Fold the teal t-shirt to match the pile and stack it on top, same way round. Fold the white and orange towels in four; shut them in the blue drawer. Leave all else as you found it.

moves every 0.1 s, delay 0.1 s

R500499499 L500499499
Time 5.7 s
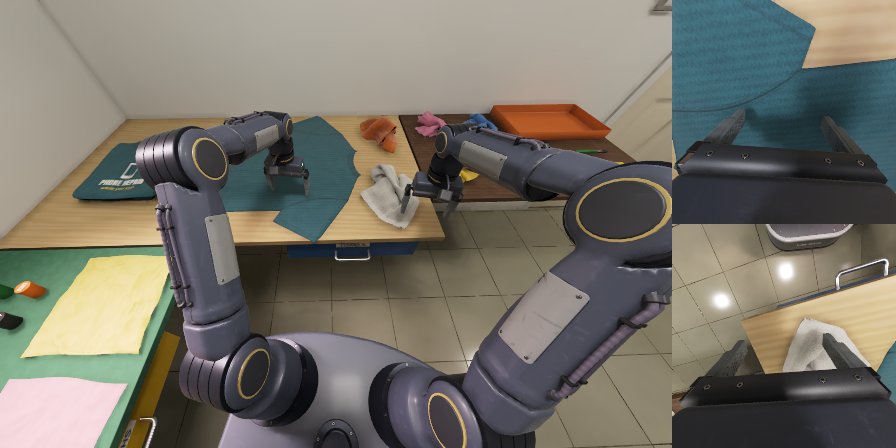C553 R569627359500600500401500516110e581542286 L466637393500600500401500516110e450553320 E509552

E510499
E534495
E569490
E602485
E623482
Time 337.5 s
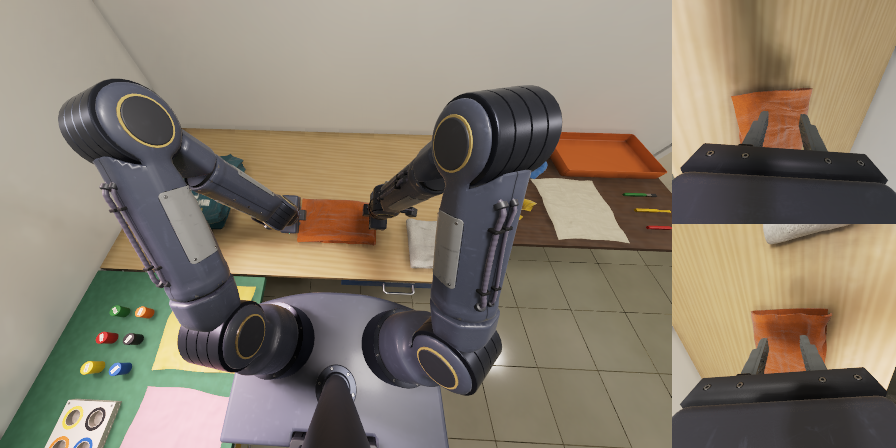C561 R538669354502593537494537407045e547542302 L472669356503587550505450586044e441547311 E503560

hold
hold
R493498509498494498500 L500500495498493497500
R486497519496488497500 L500500491497486494500
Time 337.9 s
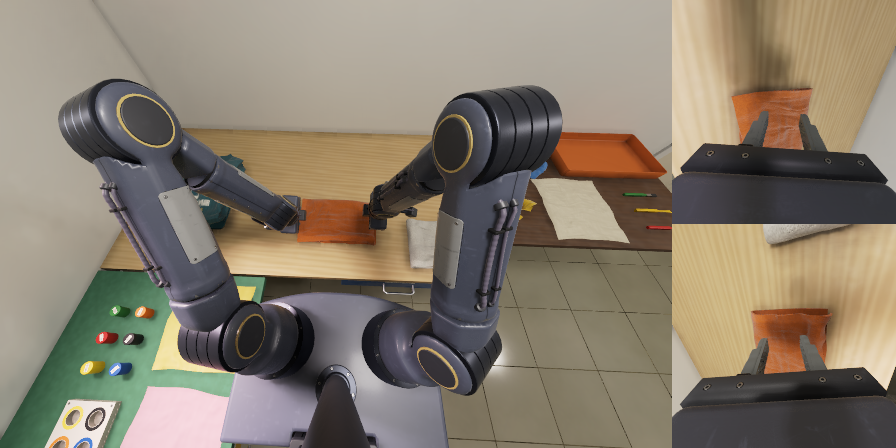C561 R537668355502593536498536407045e551543304 L472669355503587549501451587044e441547311 E503560

R484496524496485497500 L501500490496483493500
R483496522496484497500 L500500491496483493500
R481496520495484496500 L500501491496484492500
R481497520495484496500 L500501491496483492500
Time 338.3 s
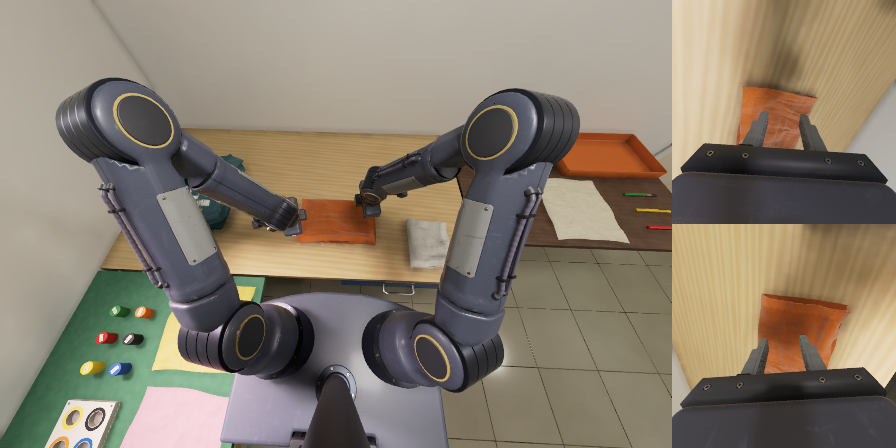C561 R530667364500595531517531406045e561548310 L472669352501589545478456587044e441546310 E503560

R481498519496484497500 L500502492495483493500
R481498518496484497500 L500502492495483493500
R481498517495484496500 L500502493496483493500e495502501
R481499515496485496500 L500502495496484493503
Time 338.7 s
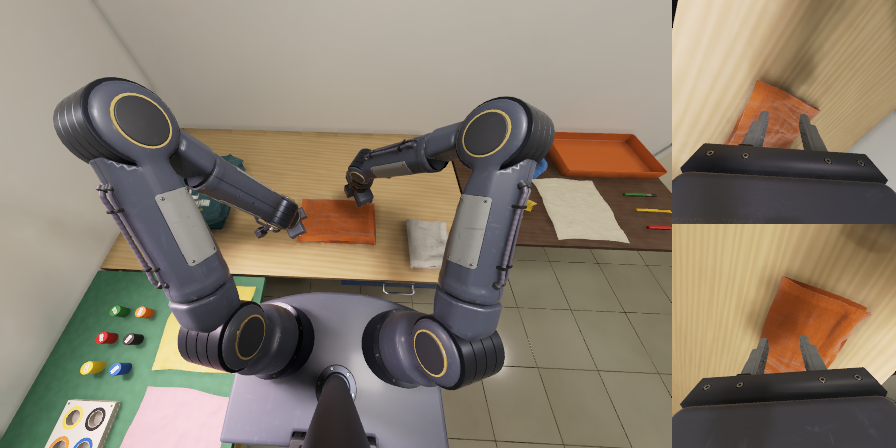C561 R522666372498597524539522411045e564555317 L472670349500592539453465581044e441546310 E503560

R481499514496485496500 L500503496496484492500
R481499512496485496500 L500503497496484492500
R480499510496485497500 L501503498496484493500
R479500508496484497500 L501503499497485494500
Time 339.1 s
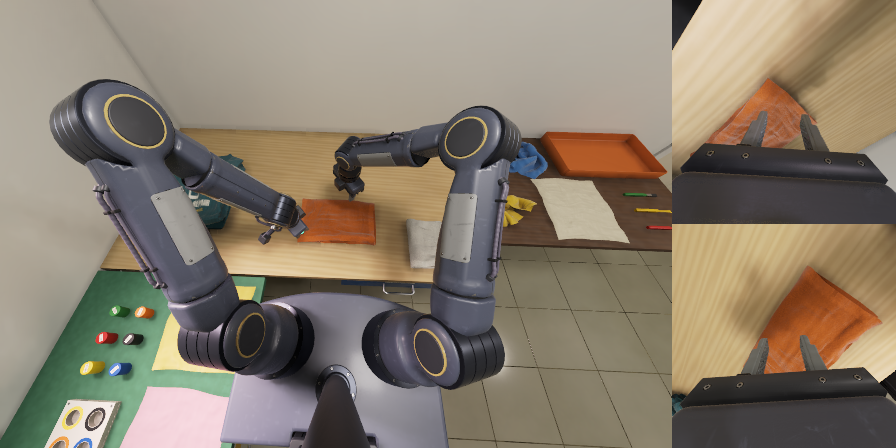C561 R514666378500599517559514420045e562563323 L472671347502594534432476569047e439547310 E503560

R479500507496484497500 L501504499497486495500
R478501506497485498500 L501506499497486495500
R478501506497486499500 L501506499497485494500
R477502506497486500500 L501507499498485494500
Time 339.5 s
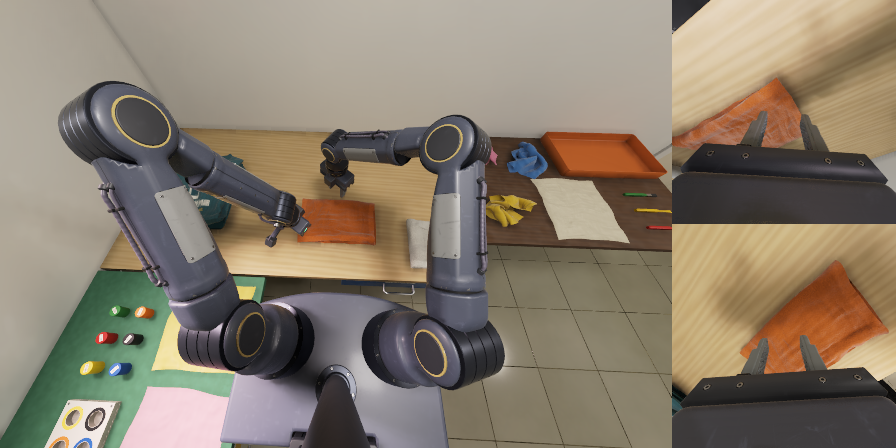C561 R505667381500599512575507435045e557570328 L473673347502595531418484554047e438548312 E503560

R476504505497485500500 L502508500498486494500
R476505504497485499500 L502508500497486495500
R477506504497485499500 L502508500497486495500
R477506504498485499500 L502509500497486494500
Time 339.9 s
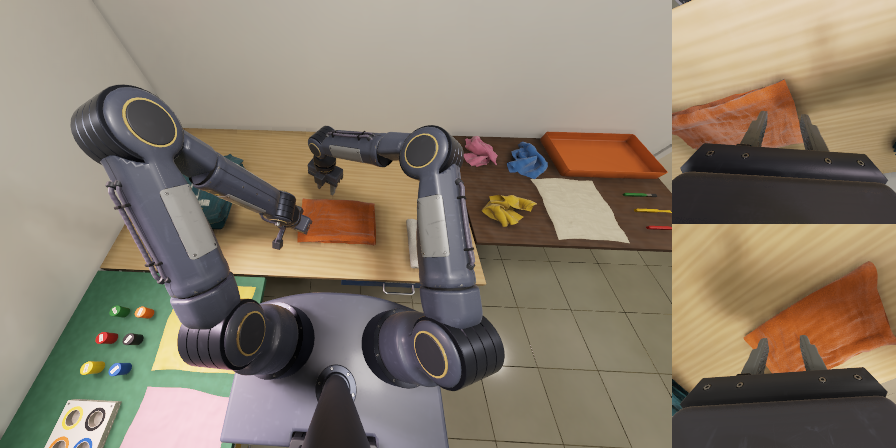C561 R495669383499600506588504452045e550577331 L473677348504596527407493536047e438551315 E503560

R478508503497485499500 L502511501497485494500
R479508503497485500500 L502510501498485494500
R482508502497485500500 L503511501498486495500e495512510
R483508501498486499500 L502510502498487495500
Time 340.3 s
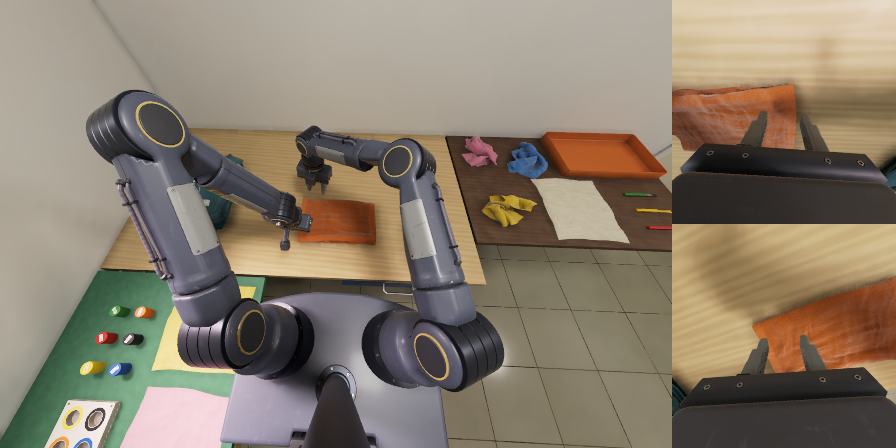C561 R486672385499600502596501472045e542586333 L474681348507597525401503516047e437555318 E503560

R484509500499489498500 L501507501498492497500
R487511500499492497500
R489513500500493497500
R490515499500494497500 L501499498500500500500
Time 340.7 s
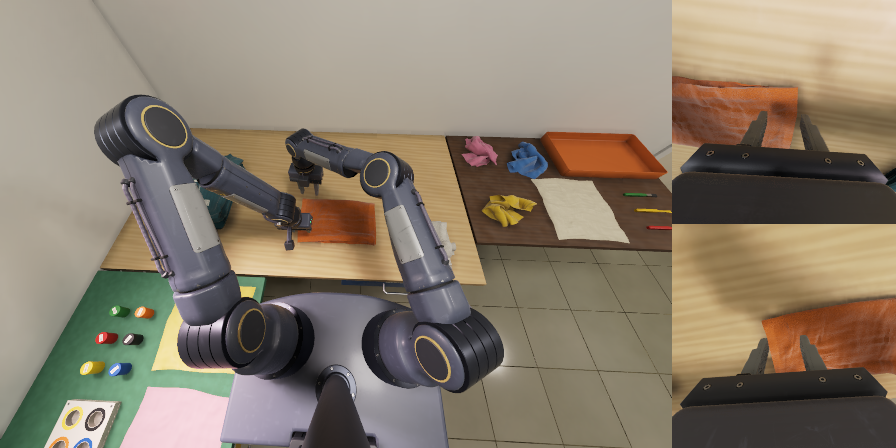C561 R480676385503600499599497487045e533594333 L474684349508597524400506506047e436558320 E503560

R490517499500494497500
R492516499500494497500 L501499499
R495510499
R499503499
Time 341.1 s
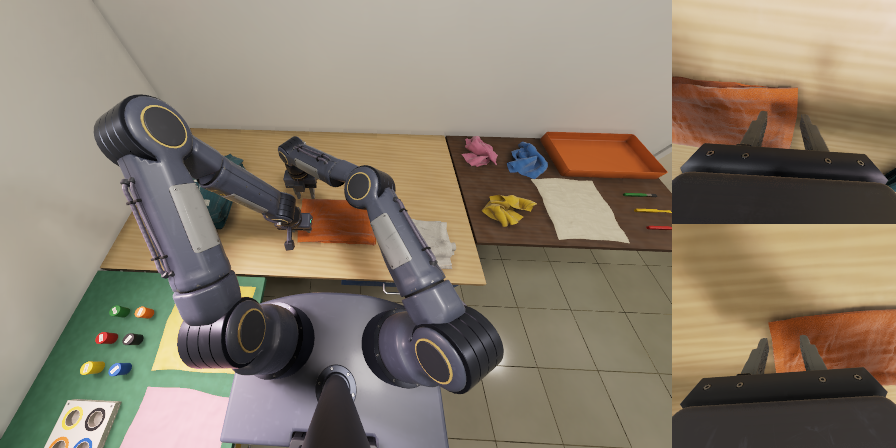C561 R476683385507600499600493496045e525602331 L474684349508597523400507506047e436558320 E503560

hold
R501499499
R501500499 L500501499
R500505498 L499506498
R499511496 L498512497
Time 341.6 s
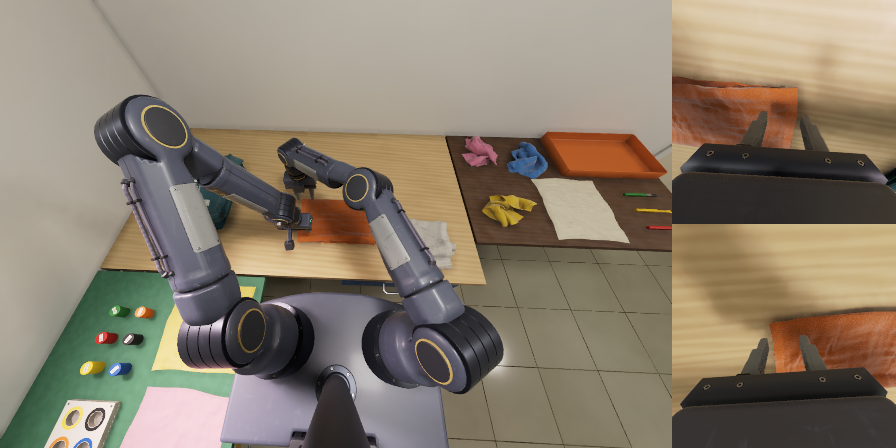C561 R476684385507600500600493496045e524604331 L474684349508597523400506506047e436558320 E503560

R498515496 L498515497
R498515496 L498515497
R499513497 L498513498
R500510498 L499511498
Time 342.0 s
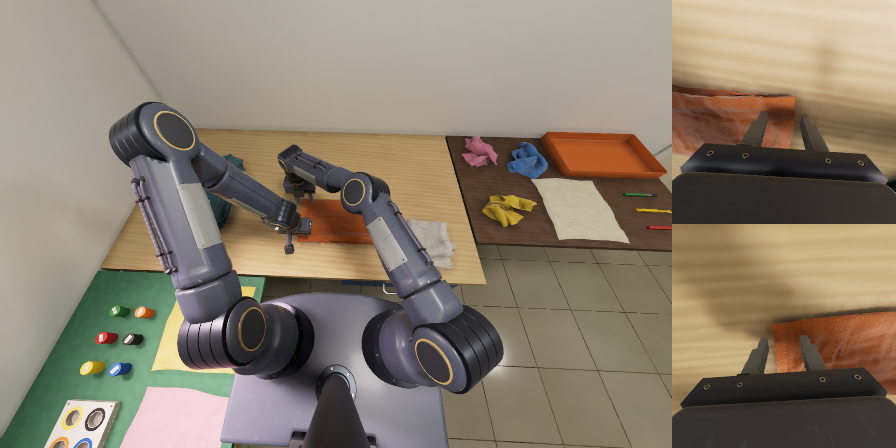C561 R475690384507600500600493496045e523607331 L473690348508597523400507506047e435563324 E503560

R500510498 L500509499
R501509499 L501508499
R501508499 L500507499
R501507499 L500506499
